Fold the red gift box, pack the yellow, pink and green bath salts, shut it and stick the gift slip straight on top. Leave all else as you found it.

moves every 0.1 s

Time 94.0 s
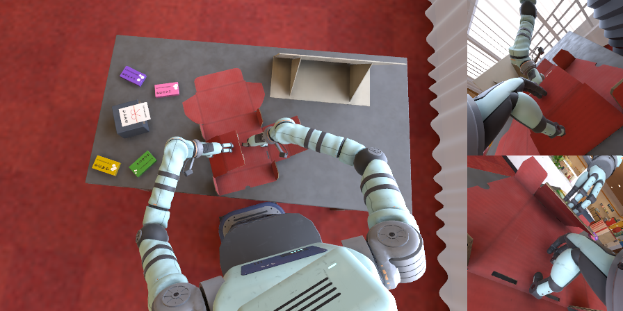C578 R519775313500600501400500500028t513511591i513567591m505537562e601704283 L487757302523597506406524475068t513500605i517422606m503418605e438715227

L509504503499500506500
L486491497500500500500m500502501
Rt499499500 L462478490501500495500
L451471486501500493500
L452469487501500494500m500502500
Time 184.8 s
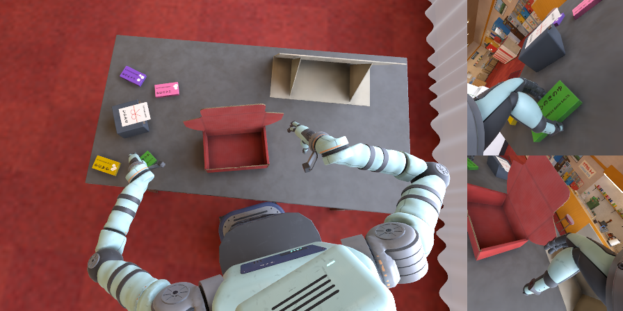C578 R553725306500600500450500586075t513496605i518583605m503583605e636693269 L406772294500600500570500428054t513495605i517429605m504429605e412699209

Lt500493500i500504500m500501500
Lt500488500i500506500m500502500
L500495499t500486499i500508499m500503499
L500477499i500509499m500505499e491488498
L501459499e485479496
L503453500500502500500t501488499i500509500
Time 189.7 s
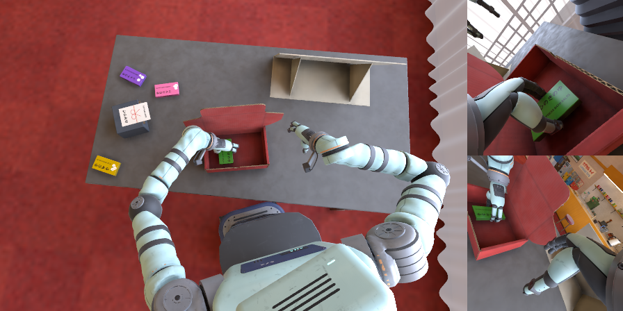C578 R553725306500600500450500586075t513496605i518583605m503583605e637693269 L490768306500600500400500492051t514493605i518430605m504429605e437698246

L500508499t500497500i500502500m500501500
Lt500501500i500499500m500499500
Lt500501500i500499500m500499500
Lt500502500i500498500m500498500
Lt500502500i500498500m500497500
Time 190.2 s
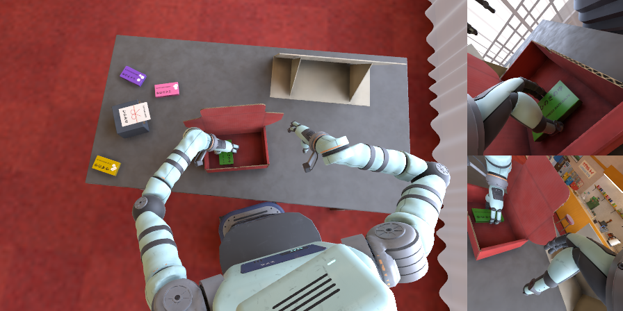C578 R553725306500600500450500586075t513496605i518583605m503583605e637693269 L490771306500600500400500492055t514495605i518428605m503428605e439699246

Lt500504500i500496500m500496500
Lt500503500
Lt500501500
Lt499500500
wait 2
L499495499
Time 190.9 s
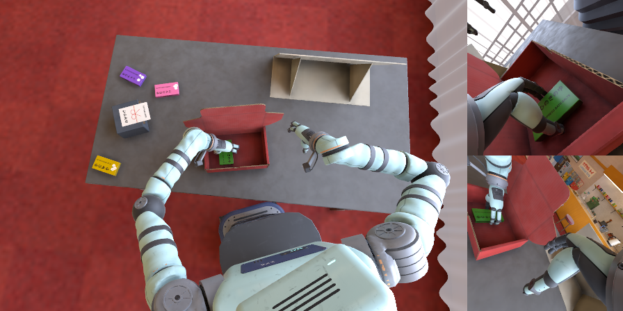C578 R553725306500600500450500586075t513496605i518583605m503583605e637693269 L490771306500600500400500492062t513498605i518424606m503424605e439699246

L499474499
L497452498500499500500t500503500i500496500m500497500
L488448495500494500500t500508500i500492500m500492500
L477453492500487500500t500507500
L463462487500479499500
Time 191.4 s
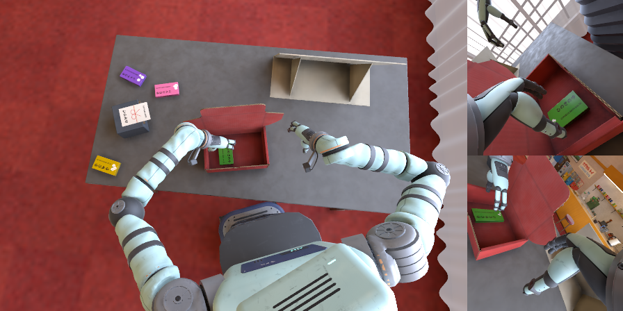C578 R553725306500600499450500586075t513496605i518583605m503583605e637693269 L485750305499600501402499482075t513505605i518417606m503418605e425689242

L452470483500473499500
L450476480499471499500e459473460
L454480479499471500500
L461486476499472500500
L469490474500473500500
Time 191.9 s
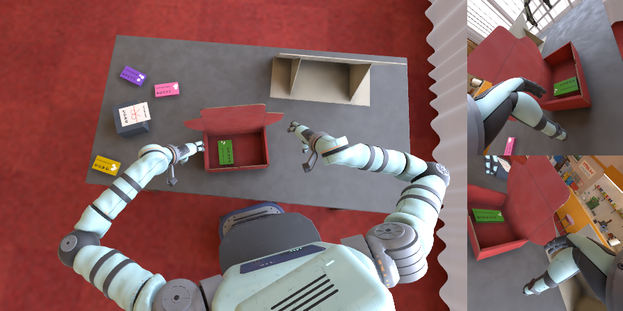C578 R553725305500600500450500586075t513496605i518583605m503583605e637693269 L460738294500600500425500434077t513506605i518416605m503416605e404675221

L474492473500474500500
L476493472499474500500
L476493472499474499500
L476494472500475499500
L476494472500475500500
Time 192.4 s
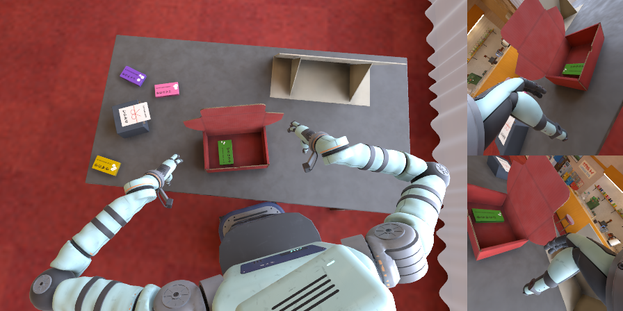C578 R553725305500600500450500586075t513496605i518583605m503583605e637693269 L446735279500600500465500406077t513506605i518416605m503416605e398666200

L476494473500474500500
L476493473500474500500
L476493473500475500500
L479495476500478500500
L483495480499481500500
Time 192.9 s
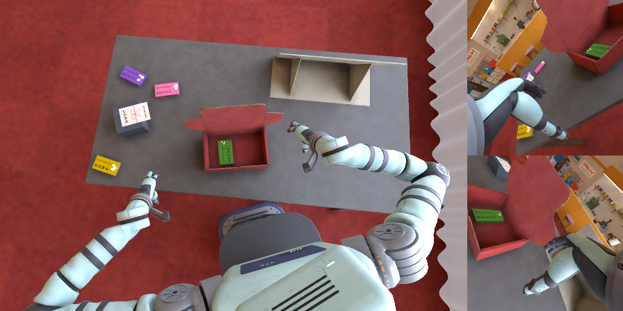C578 R553725305500600500450500586075t513496605i518583605m503583605e636693270 L433732264500600501511501401077t513506605i518416605m503416605e397657185

L488496485499486500500
L492497490500491500500
L496498494500495500500
hold
hold
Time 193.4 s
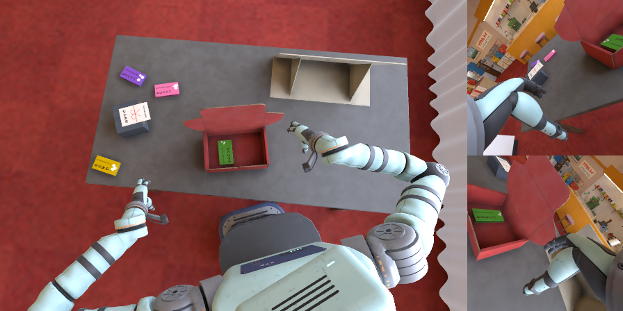C578 R553725306500600500450500586075t513496605i518583605m503583605e636693270 L429731260500600500527500404077t513506605i518416605m503416605e398653182

hold
hold
hold
L502499500
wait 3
B500502497
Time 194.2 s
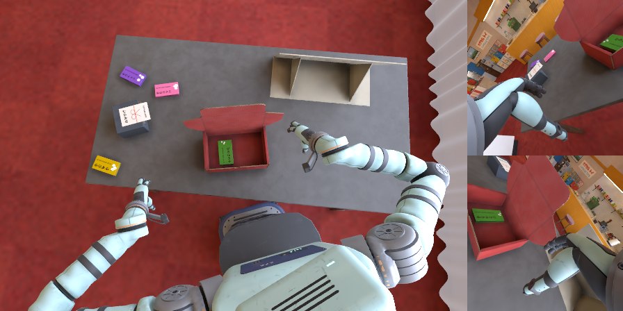C578 R553725306500600500450500586075t513496605i518583605m503583605e636693270 L429731260500600500526500404077t513506605i518416605m503416605e397654182

B501509488
B502518475
L496500499500500500500 B504528462
B505536451
B506543441
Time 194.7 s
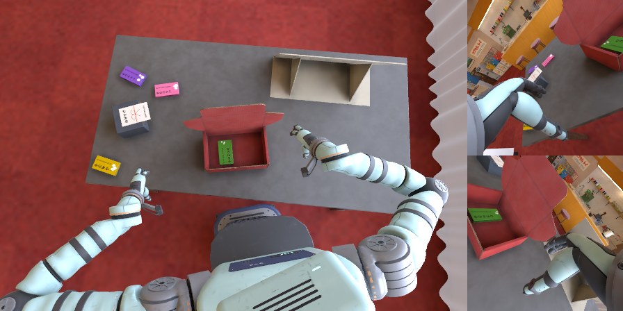C578 R553725301500600500460500591075t513496605i518583605m503583605e632693256 L425731270500600500516500401077t513506605i518416605m503416605e385653196

L498500499 B507548434
B508551429
B509553426
B509553426
B508551429
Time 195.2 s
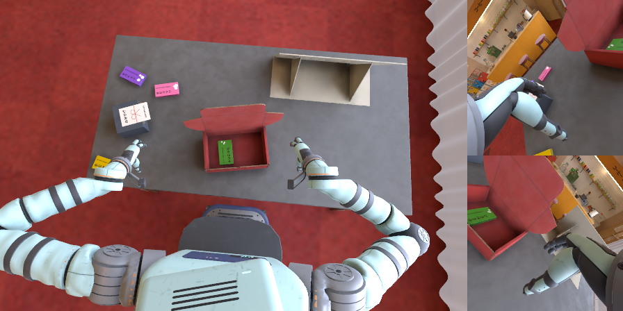C578 R550724290500600500486500599075t513496605i518583605m503583605e615693226 L419731294500600500488500401077t513506605i518416605m503416605e360654234

B508548434
B507543441
B505536450
B503528461
B502519473
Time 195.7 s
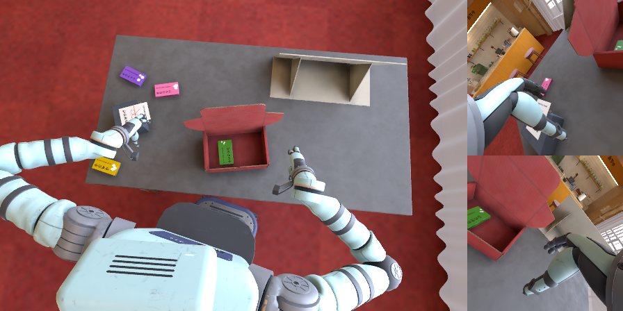C578 R546724284500600500507500600075t513496605i518583605m503583605e596693206 L418731315500600500468500405077t513506605i518416605m503416605e349654268

B501510486
hold
hold
hold
hold
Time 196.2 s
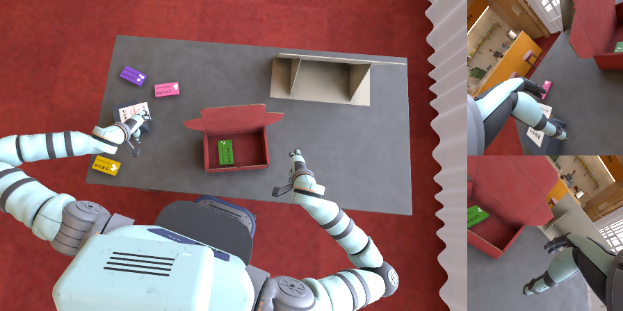C578 R547725282499600500509500600075t513496605i518583605m503583605e594693204 L420731317500600500465500406077t513506605i518416605m503416605e348654272

hold
L502507526500494500500
L507514553500487500500
L509516562500485500500
L510516562501485500500
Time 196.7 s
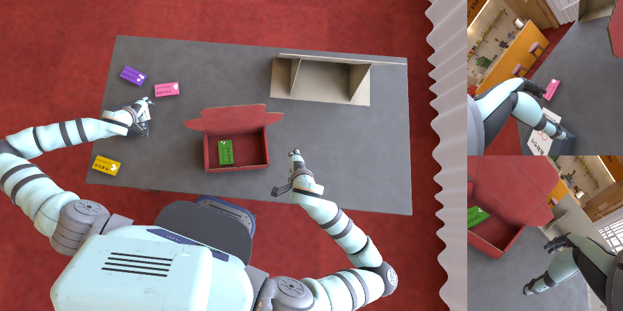C578 R546725282500600500509500600075t513496605i518583605m503583605e594693204 L421736335500600499480499402077t513506605i518416605m503416605e354668280

L510517561501485500500
L509518559501485500500
L507521553501487501500
L506525546501488501500e540524522
L506527536502491500500e536520517
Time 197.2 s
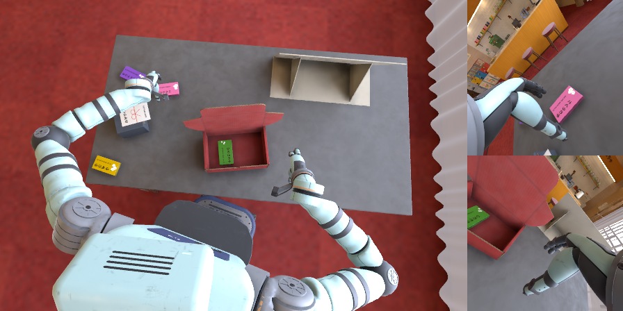C578 R546725282500600500509500600075t513496605i518583605m503583605e594693204 L425749366500600498506498400077t513506605i518416605m503416605e374685294

L504526526502494500500
L502520516501496500500
L501513509501497500500
L500507504
hold
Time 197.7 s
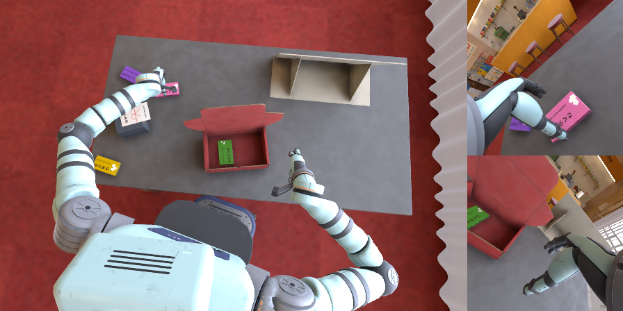C578 R546725282500600500509500600075t513496605i518583605m503583605e594693204 L427759375500600499513499401077t513506605i518416605m503416605e384691297

hold
hold
L500513498t500498500i500501500
L499527498t500495501i500503501m500502500
L499527498t500498500i500502500
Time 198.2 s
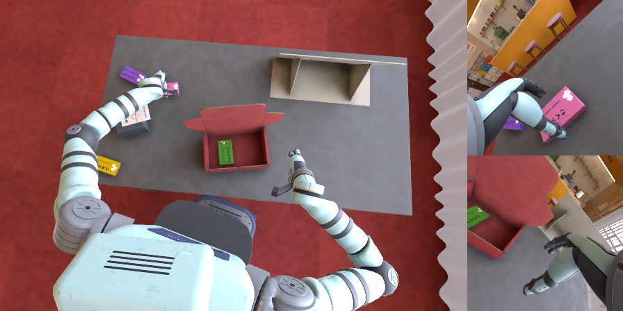C578 R546725282500600500509500600075t513496605i518583605m503583605e594693204 L426767375500600500513499401073t513503605i518418606m503417605e387694297

L500521499t500499500i500501500m500501500
L500511499t500495501i500503500m500502500
L500502498t500497500i500502500m500505500
Li500503499
Li500503499m500505500
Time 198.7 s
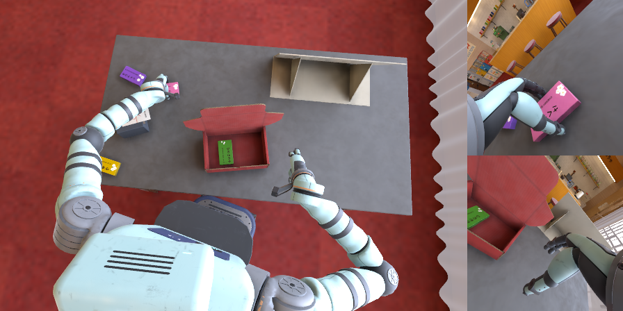C578 R546725282500600500509500600075t513496605i518583605m503583605e594693204 L426772375500600500513500401065t513499605i518422605m503422605e390697296

Lt500499499i500503499m500505500
Lt500498499i500505500m500505500
Lt500497499i500506500m500505500
Lt500495500i500507500m500505500
Lt500494500i500506500m500505500
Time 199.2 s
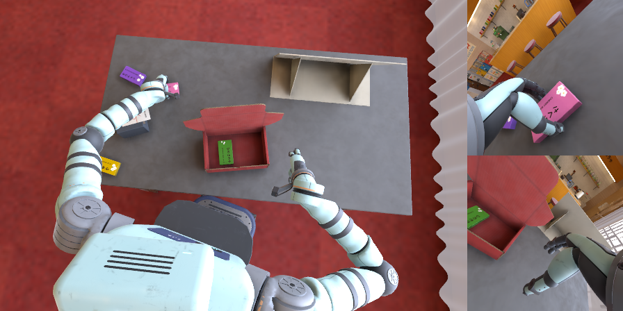C578 R546725282500600500509500600075t513496605i518583605m503583605e594693204 L426772375500600500513500401055t513496604i518429605m504429605e390697296

Lt500494500i500506500m500505500
Lt500497500i500502500m500501500
Lt500493500i500504500m500501499
Lt500487500i500507500m500503499
L500495499t500486500i500508500
L501478499t501486499i500509499m500505499
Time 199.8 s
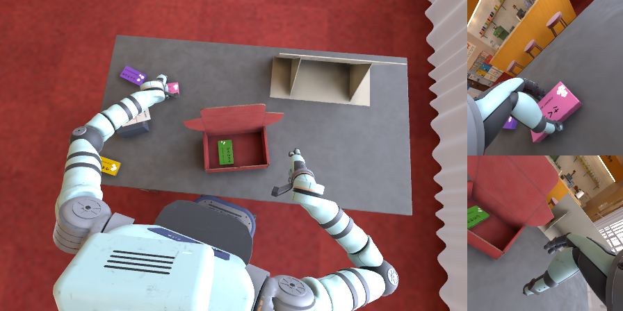C578 R546725282500600500509500600075t513496605i518583605m503583605e594693204 L426770375500600500513500401051t513494605i518430605m504430605e389697296

L503458499
L503450498t501487499e484478505
L502451495m500505500e484477504
L499458484e479480499
L495466472
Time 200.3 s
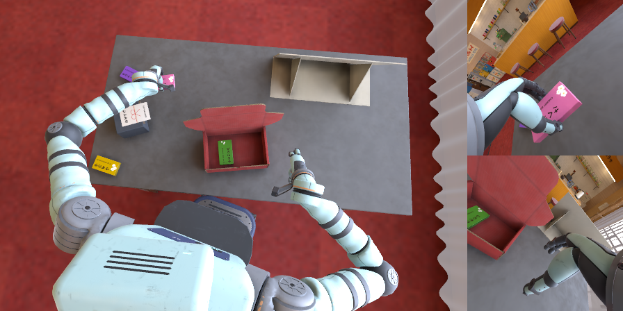C578 R546725282500600500509500600075t513496605i518583605m503583605e594693204 L427747370500600500513500401051t513494604i518431605m504430605e379686297

L490475458
L487482447
L485486441
L486489439
L492492438499503500500
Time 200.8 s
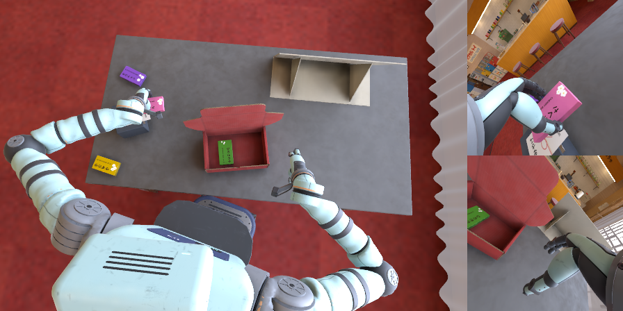C578 R546724282500600500509500600075t513496605i518583605m503583605e594693204 L420738341500600501512501401051t513494604i518431605m504430605e360677284

L500495438499507500500e480483481
L509499439499512500500
L516502442499514500500
L515502457499512500500
L511501473499508500500
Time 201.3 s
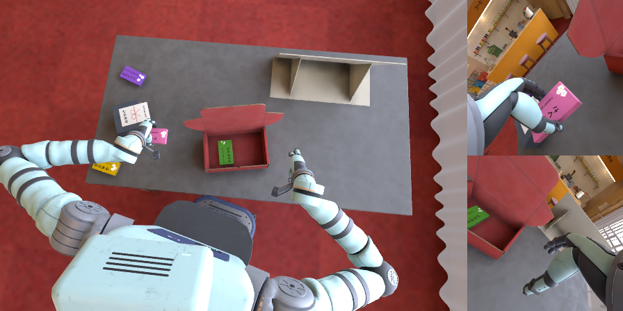C578 R546725282500600500509500600075t513496605i518583605m503583605e594693204 L426739313500600501492501400051t513494604i518431605m504430605e353674276

L508501480499506500500
L507501481499506500500
L509500480499507500500e500510495
L513500479500507499500e499547467
L511500484500506499500e504573442
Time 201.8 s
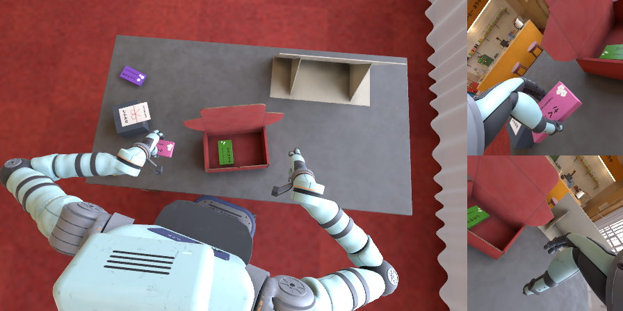C578 R546725283500600500509500600075t513496605i518583605m503583605e594693204 L432740303501600500479500402051t513494604i518431605m504430605e353685269

L505500489500505500500e515570437
L508500491501506501500e530566438
L511500492501506500500e547565435
L511500493500505500500e564559433
L511500493501506500500e587551431
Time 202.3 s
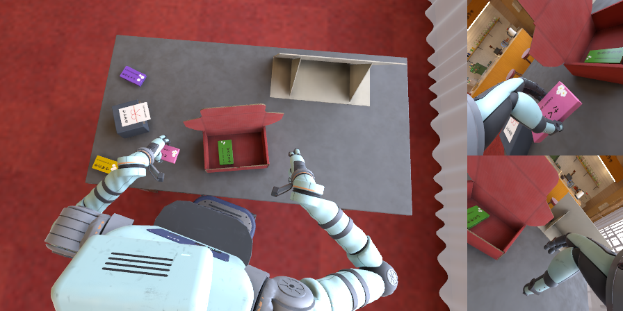C578 R546725282500600500509500600075t513496605i518583605m503583605e594693204 L437740299501600500469500405051t513494604i518431605m504430605e373721234

L512500492501507501500e609537433
L525501495500512501500e574518472
L543501501500519501500e515506522
L552502506501523500500e485503551
L552503508500525499500e492502555
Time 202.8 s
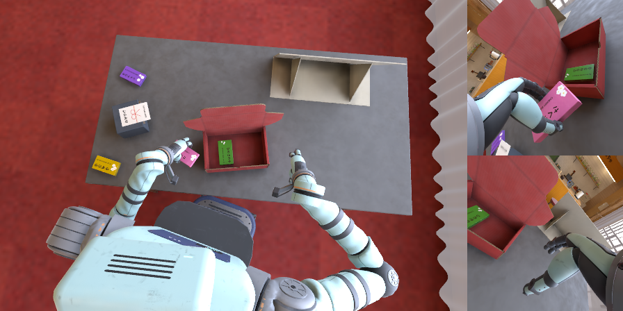C578 R547725282500600500509500600075t513496605i518583605m503583605e594693204 L456742299499600500441500419051t513494604i518431605m504430605e399731230

L553502509500525499500e509501550
L555501508500525499500e520500546
L556501507500525499500
L556500507500525499500e522492548
L555500507500525499500e519485554
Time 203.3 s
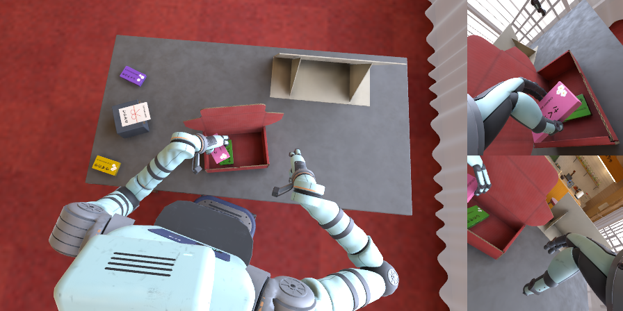C578 R547725282500600500509500600075t513496605i518583605m503583605e594693204 L487744304499600500410499455051t513494604i518431605m504430605e409730255

L552501508500524499500
L547501508500522499500
L541500506500519499500e523481537
L530500504500514499500e515482531
L520499503500509499500
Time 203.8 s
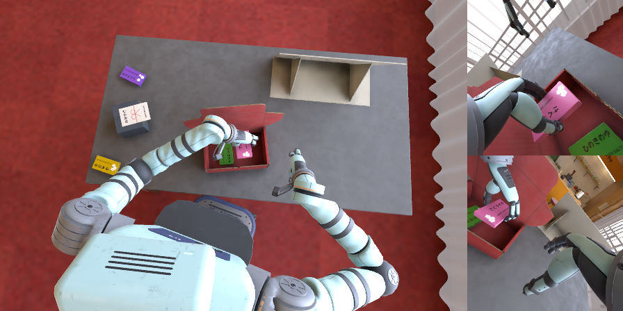C578 R547725282500600500509500600075t513496605i518583605m503583605e594693204 L509745308499600500401499489051t513494604i518431605m504430605e421721277

L510498502500505499500
L503498500e500495508
Le497496507
hold
hold
L499499500
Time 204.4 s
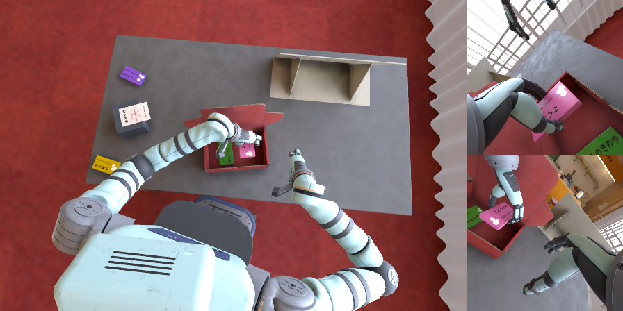C578 R547725282500600500509500600075t513496605i518583605m503583605e594693204 L511745308500600500400500492051t513494604i518431605m504430605e422718281

hold
L499505499
L499515499
L499526499
L499535500
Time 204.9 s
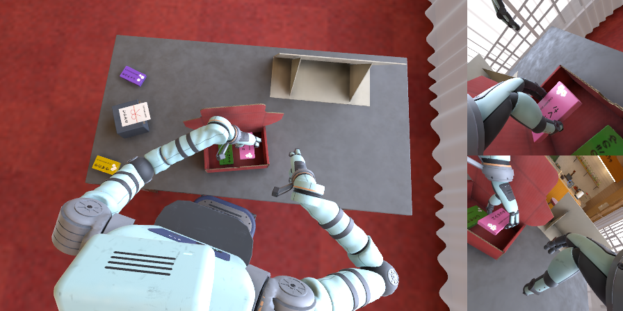C578 R547725282500600500509500600075t513496605i518583605m503583605e594693204 L511755308500600500400500492051t513494604i518431605m504430605e422720278

L499537500e496501499
L498534499e497500501
L498527500
L499519499t501488500i499508500m500504500
L499509499t500495500i500503500m500502500
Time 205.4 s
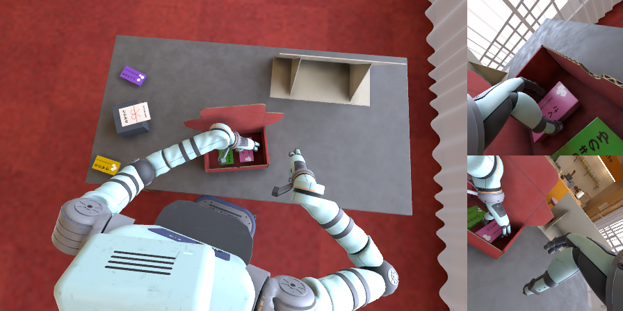C578 R547725282500600500509500600075t513496605i518583605m503583605e594693204 L511770308500600500400500492051t513494604i518431605m504430606e422721277

Lt500501500i500499500m500499500
Lt500501500
Lt500502500i500498500m500498500
Lt500502500i500498500m500498500
L499499499t500504500i500495500m500495500
Lt500503500i500495500
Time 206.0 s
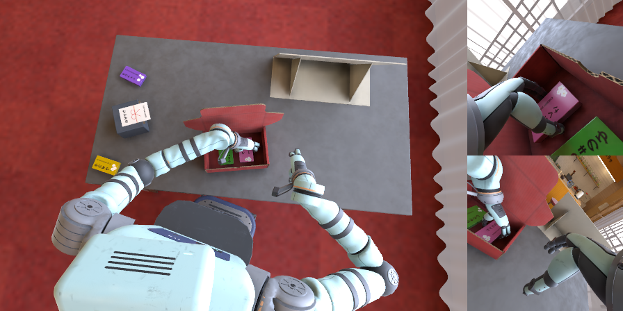C578 R547725282500600500509500600075t513496605i518583605m503583605e594693204 L511771308500600500400500492060t513498604i518426605m503426606e422721277

Lt500501500
Lt500499500
L499498500
hold
L499497500
L499478499
L498455499t500501500i500499500m500498500
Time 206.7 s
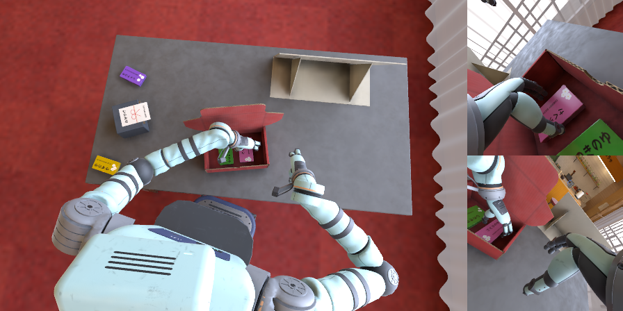C578 R547725282499600500509500600075t513496605i518583605m503583605e594693204 L511764308500600500400500492062t513498604i518423605m503424606e421721277

L489449497500496500500t500507500i500493500m500492500
L477455494500491500500i500492500
L463464490500486500500t500506500
L450473487500480500500e460509480
L442479486499477500500e457510471
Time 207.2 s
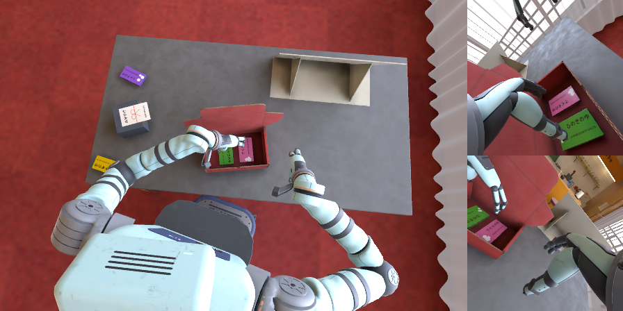C578 R547725282499600500509500600075t513496605i518583605m503583605e594693204 L493744304500600501406501466078t513506604i518415605m503416606e407722275

L440481487499476500500e458507469
L443483493500478501500e461503473
L446486500500480501500
L448490508500482501500
L450492514499483501500
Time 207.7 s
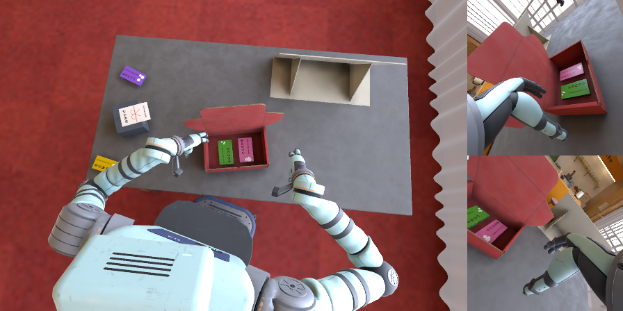C578 R547725282499600500509500600075t513496605i518583605m503583605e594693204 L463737303500600500425501434078t513506605i518415605m503416606e385722261

L452493517499484501500
L452494518500485501500
L452493518501485500500e475489485
L453493518500485500500e478490485
L457494516500486501500
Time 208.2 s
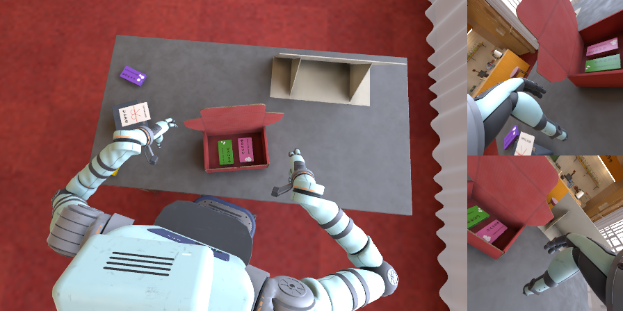C578 R546725282500600500509500600075t513496605i518583605m503583605e594693204 L437733313501600499447500415078t513506605i518415605m503416606e370716253

L464495513500488501500
L473496510501491501500
L482496507501494501500
L490497503500497500500
L496498501500499500500
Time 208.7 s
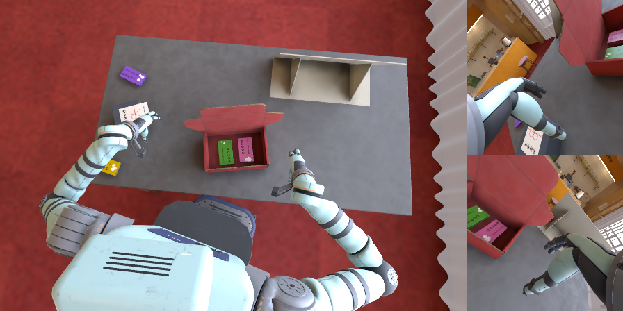C578 R546725282500600500509500600075t513496605i518583605m503583605e594693204 L426732318500600500458500409078t513506605i518415605m503416606e364712250

hold
hold
hold
B500496506
B499487519
B498476535
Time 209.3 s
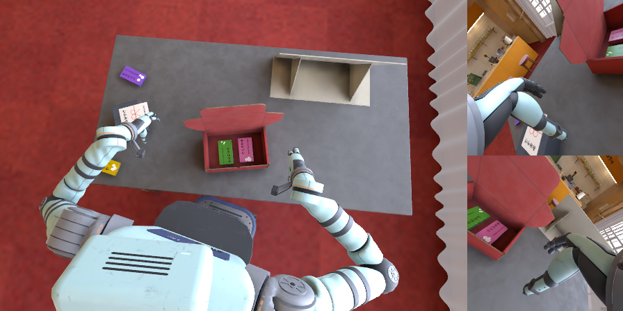C578 R546724284500600499507501600075t513496605i518583605m503583605e596693207 L424733316500600500460500408078t513506605i518415605m503416606e366712246

B498467549
B498459560
B498455566
B498454568
B499455566
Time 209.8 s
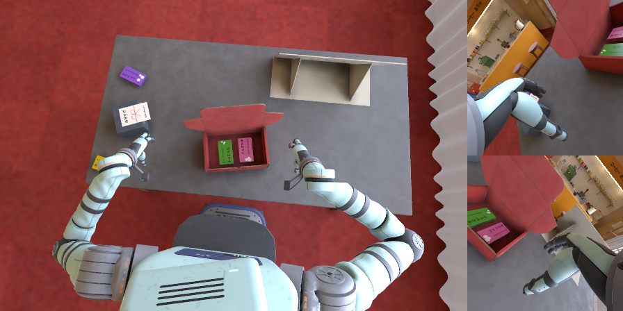C578 R549725291499600500484500599075t513496605i518583605m503583605e614693228 L424732295500600500482500402078t513506605i518415605m503416606e381712215

B499459561
B499465552
B498474538
B499484523
hold
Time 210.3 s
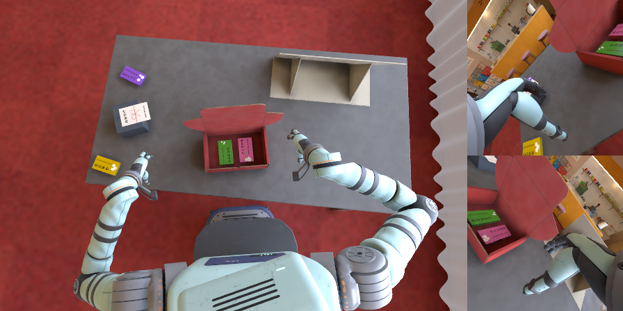C578 R550725299499600500467500594075t513496605i518583605m503583605e624693247 L426732281500600500499500400078t513506605i518415605m503416606e397712193

hold
hold
hold
hold
hold
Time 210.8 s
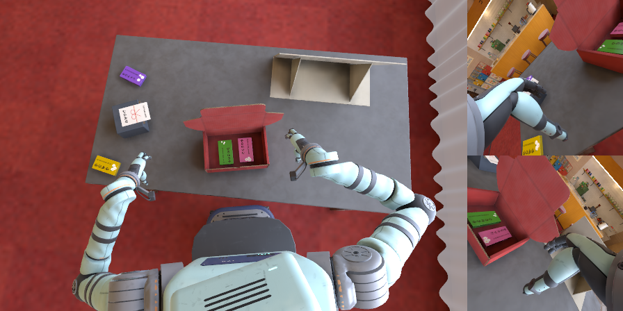C578 R549725299500600500467500594075t513496605i518583605m503583605e624693247 L425732281500600500499500400078t513506605i518415605m503416606e397712194

hold
hold
hold
hold
L474506504500504500500
